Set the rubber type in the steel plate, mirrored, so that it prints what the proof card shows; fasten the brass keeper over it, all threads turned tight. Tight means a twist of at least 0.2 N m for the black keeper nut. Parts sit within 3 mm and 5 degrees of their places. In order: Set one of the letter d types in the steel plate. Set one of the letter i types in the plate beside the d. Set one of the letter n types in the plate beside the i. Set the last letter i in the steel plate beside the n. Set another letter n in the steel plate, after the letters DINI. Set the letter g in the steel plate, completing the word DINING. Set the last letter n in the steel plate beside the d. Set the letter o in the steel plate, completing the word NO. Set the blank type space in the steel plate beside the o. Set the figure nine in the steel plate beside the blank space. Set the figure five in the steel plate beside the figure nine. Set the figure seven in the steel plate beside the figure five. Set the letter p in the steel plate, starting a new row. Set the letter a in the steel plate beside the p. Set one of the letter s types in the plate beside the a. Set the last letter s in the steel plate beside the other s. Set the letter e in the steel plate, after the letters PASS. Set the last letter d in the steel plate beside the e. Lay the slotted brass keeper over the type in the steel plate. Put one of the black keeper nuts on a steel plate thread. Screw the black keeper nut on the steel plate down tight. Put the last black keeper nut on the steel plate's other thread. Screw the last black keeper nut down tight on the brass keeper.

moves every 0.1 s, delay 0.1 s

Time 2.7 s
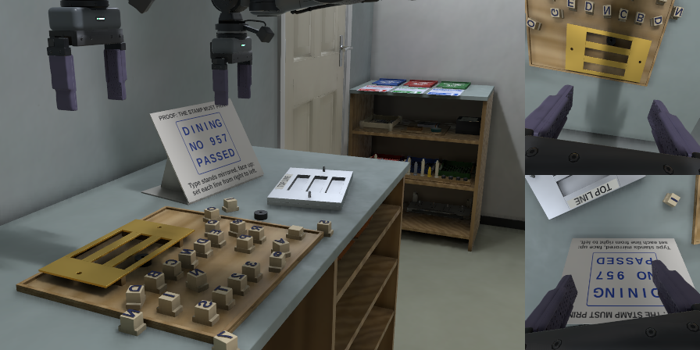C516 R483543559500600500458500409094e568480529 L438528456500600500458500409094e521482420

hold
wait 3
R508499513507498499480 L489495473488504507460
R516497527515495497500 L478488445475508513460
R521494535519493495500 L474480432469511515460
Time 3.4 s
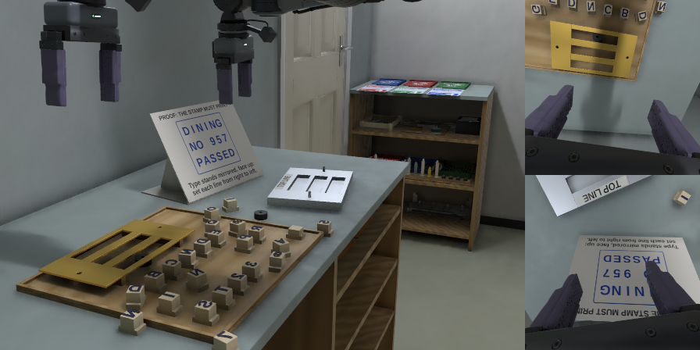C516 R485543563501600507460507409074e570480530 L434527448493599488454486412094e519482416

R523489540522491494500 L473471434468514514500e477484443
R528485542523488493500 L475464439469517512460e479480450
R531482539522485492500 L477460446470518509460e481476456
R530480534520483491500 L480461456472519506473e482475464
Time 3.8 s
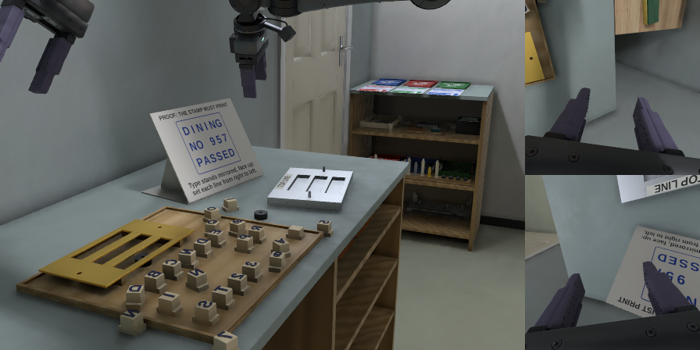C516 R496538580507591540477541412074e581482545 L423513420466579449445439442054e510476391

R527479530518482490500 L481462466475520504500e485476469
R523480524516482490500 L482466476479520502500e488476472
R519481519514482490500 L483470484482520501500e489474474
R514484514511482491500 L484476493486520500500e489473475
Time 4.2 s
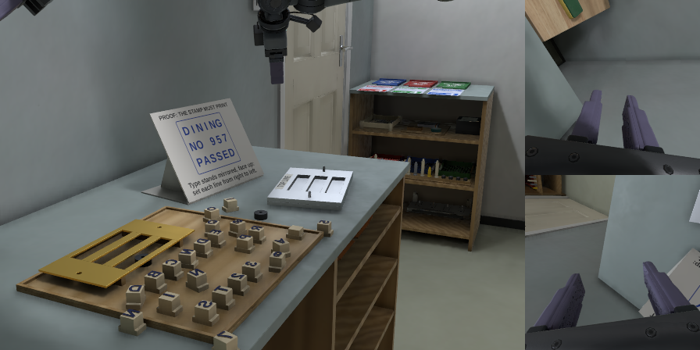C516 R508529592504576565507564424074e594477562 L415497407444556438439422486029e503465376

R510487510508481492500 L483480499489521500500e489469476
R506490505506481494500 L484483505491522500500
R501492501505481496500 L485485510493522501500
R497494497503480498500 L487488515494522501500
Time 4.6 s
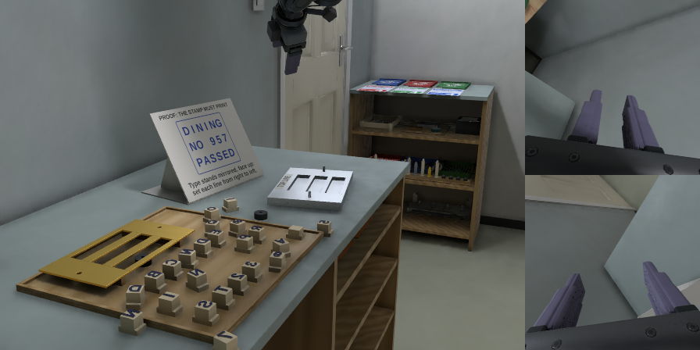C516 R512523595492568573535570438074e602470572 L408489407425545451440422519029e498451366

R495495494502479499500 L490491517495522500500
R494497490501479500500 L494494518495523499500
R493498487500478500500 L497495517495523498500
R494498483499478500500 L501497516494522497500
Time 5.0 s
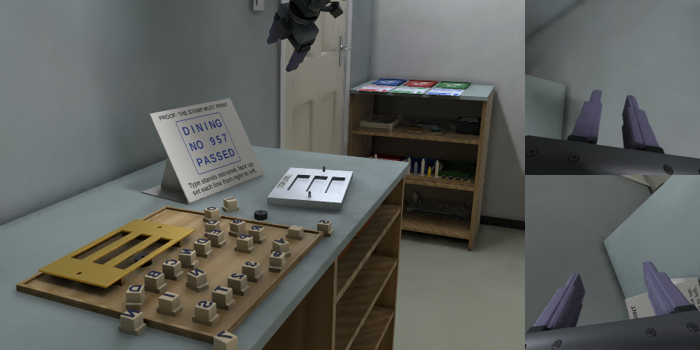C516 R509521592470566569553572455074e608462580 L404484415413542475451425544029e493430358

R497499481499478500500 L505501517493521495500
R501501478498479499500 L510505514492521493500
R504503477498479497500 L515509511491520490500
R511507475498479494500 L521516506489520487500
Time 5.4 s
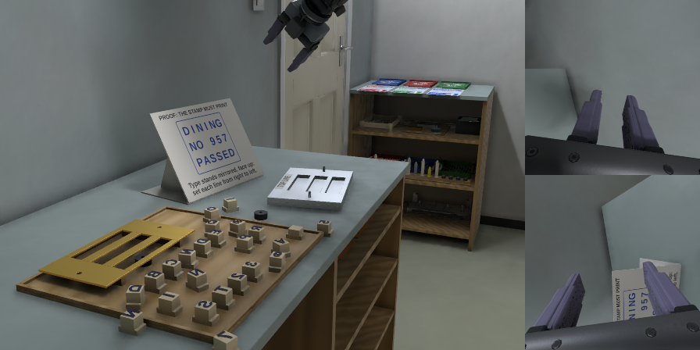C516 R509521583450568554566570473074e613453587 L407485421413549498463435566029e495421352

R518509475497480491500 L526521503488520484500
R527514473496481487500 L534525498486520480500
R534517472496481483500 L540527493485520477500
R544519472495480480500 L548527487484521474500
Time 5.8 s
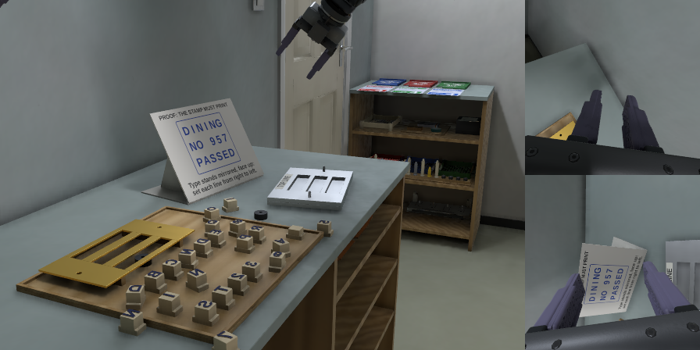C516 R518526571448578535582557493074e619449589 L420495421430571511472459587029e498419348

R553520473494480477500e504491504 L554524482484522473500
R561519474493481475500e502491504 L557519478484522473500
R564515474493481475500e501493503 L558514475485523473500
R565510477493482476500 L556507473488524475500e503490495
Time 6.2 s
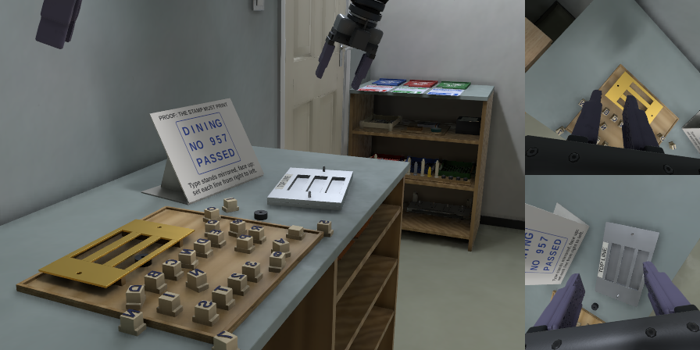C516 R542534559471595514595527516074e622445590 L444504413467594509494489599029e500416345

R562506480493484478500 L550501472490523478500
R552502485494485483500 L538497475492520484500
R541500490496487489500 L528496479495517489500
R528499494498491494500 L517495484498514494500
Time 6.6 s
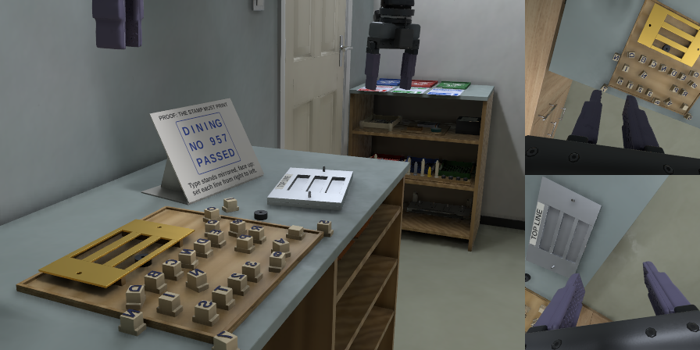C516 R566536551496600501592503538074e624442591 L463505402496600501525500597029e502413343

R517499497500493497500 L508495487499512498500
R510500499500495499500 L504496491499509500500
R508500500500496500500 L503497493500506500500
R505499500 L502498496
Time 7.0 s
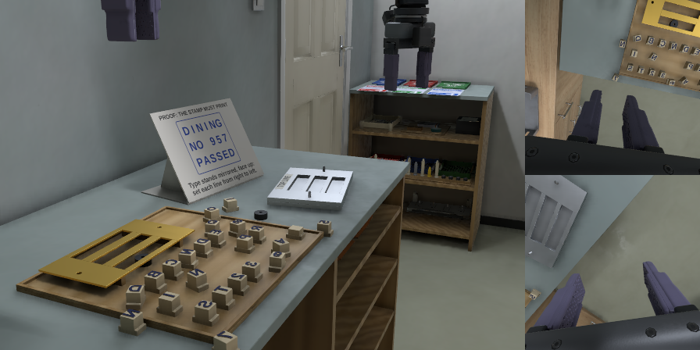C516 R574536550500600500588500547074e628440592 L467503397500600500540500591029e505413339

L501499499500501500500
L500500500
hold
hold
B503494500
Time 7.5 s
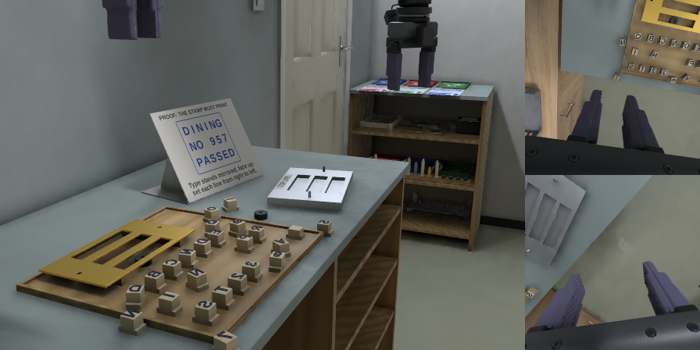C516 R575536550500600500587500548074e629439592 L468502396500600500542500591029e507413338

B508485500
B514474500
B520464500
B524456500
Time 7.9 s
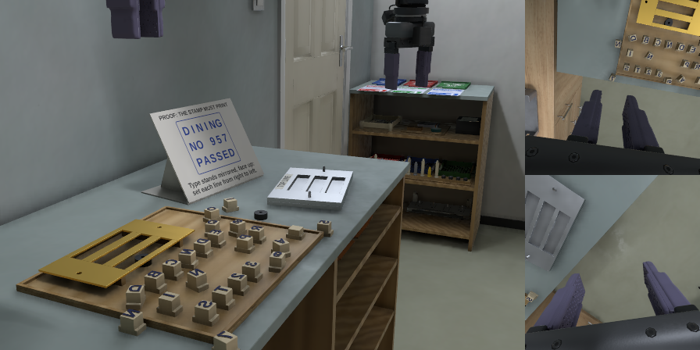C516 R574536556500600500588500548074e628439599 L467502402500600500542500591029e506413345

B528450500
B530446500
B531444500
B530445500
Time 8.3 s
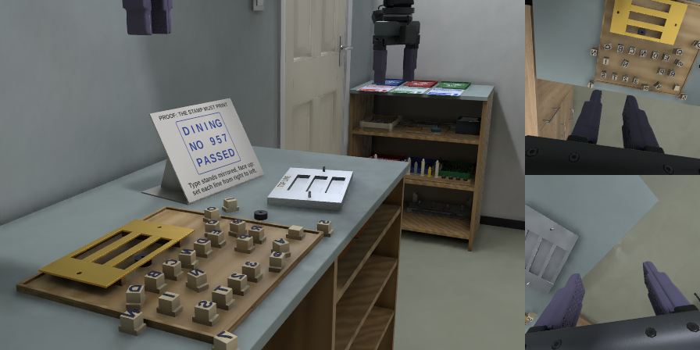C516 R573536581500600500588500548074e627439623 L466502427500600500542500591029e505413369

B528447500
B526452500
B523459500
B518467500
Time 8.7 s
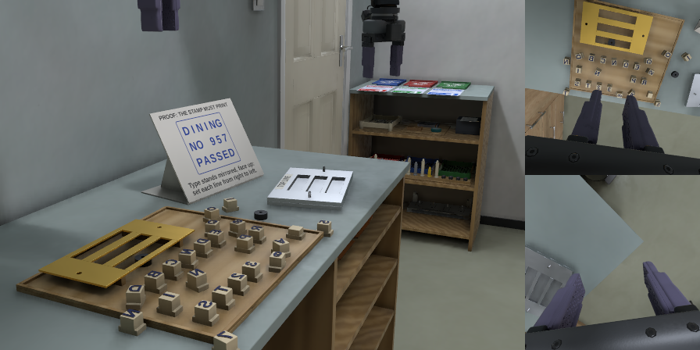C516 R571536608500600500588500548074e625439650 L464503454500600500542500591029e503413396

R500501498 B513477501
B507487501
hold
hold
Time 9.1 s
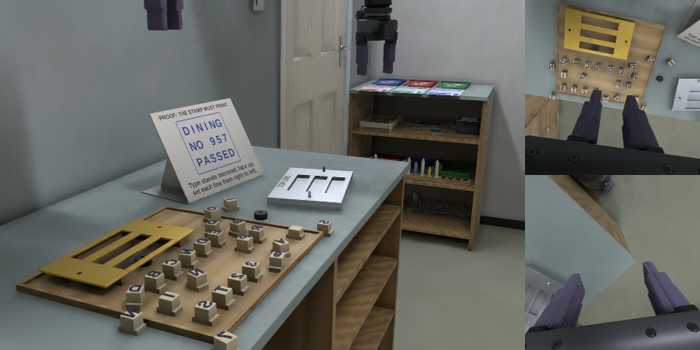C516 R570536620500600500587500549074e624439662 L463503466500600500542500591029e502413408

hold
hold
hold
hold
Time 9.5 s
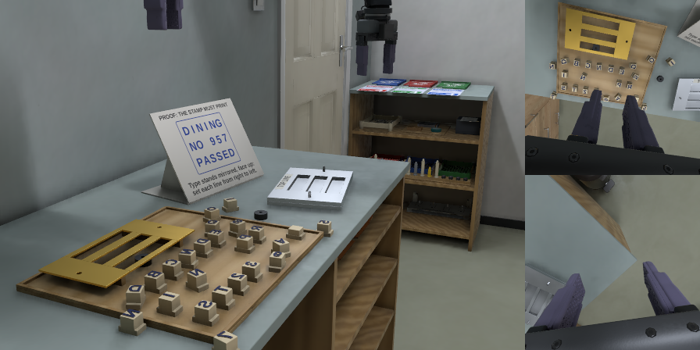C516 R570536619500600500587500549074e624439662 L463502466500600500542500591029e502413408

hold
R500503500e500503500 L500503500e500503500
R500510500e500510500 L500510500e500510500
R500517500e500517500 L500517500e500517500
R500523500e500521500 L500523500e500521500
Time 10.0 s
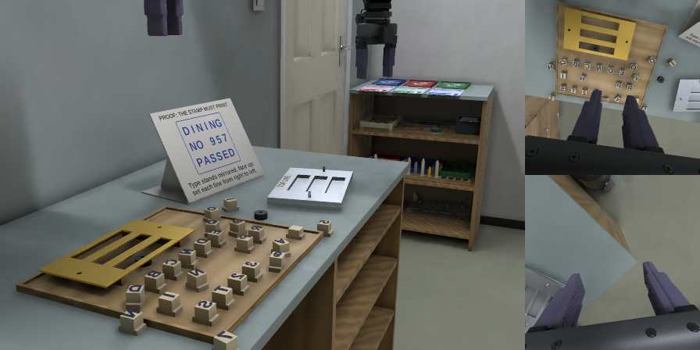C516 R570539620500600500587500549074e624441662 L463506466500600500542500591029e502414408

R500526500e500523499 L500525500e499522501
R500523500e500522500 L500523500e500521500
R500521500e500521500 L500521500e500521500
R500520500e500520500 L500520500e500521500
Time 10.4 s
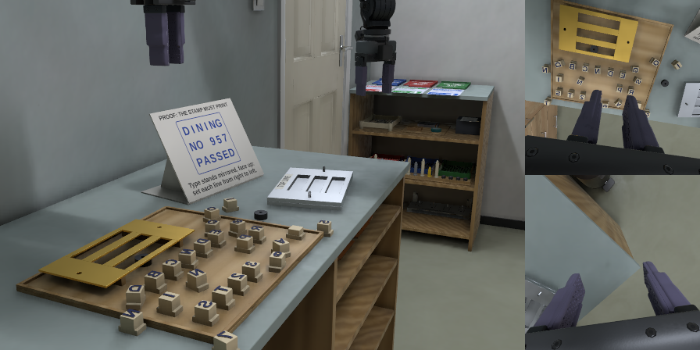C516 R570550620500600500587500549074e624451662 L463516466500600500542500591029e502424408

R501519500e500519500 L500519500e500520500
R500520500e500520500 L499520500e500520500
R500520500e500520500 L500520500e500520500
R500519500e500520500 L500519500e500519500
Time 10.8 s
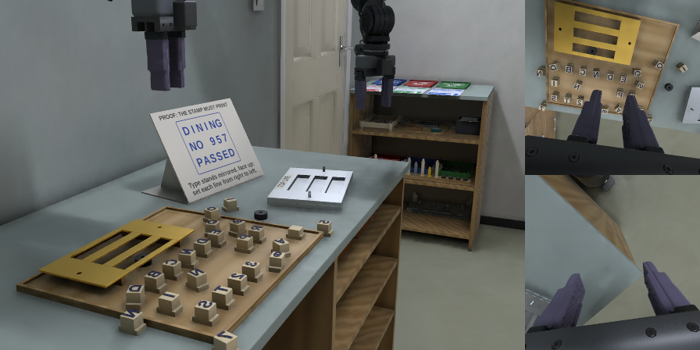C516 R570559620500600500587500549074e624460662 L463525466500600500542500591029e502433408

R500518500e500520500 L500518500e500520500
R500515500e500518501 L500515500e501520499
R500509500e500512501 L501509500e501513499
hold
